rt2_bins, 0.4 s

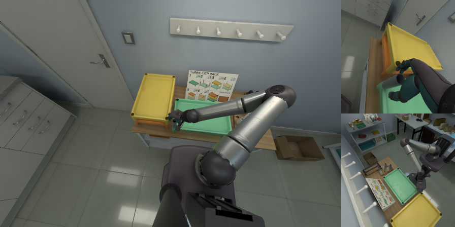R 363 182 190, -2 1 -100, 54 84 0, 65, tips 15 6 124, 24 87 126, 6 86 125, -10 40 60, -22 40 55. Base. Camera 7 162 958, 48 7 -88, 14 -99 0

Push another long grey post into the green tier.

0 129 117 172 128 128 126 79 128 129 128 128 128 128 128 127 128 128 128 129 128 129 130 128 128 128
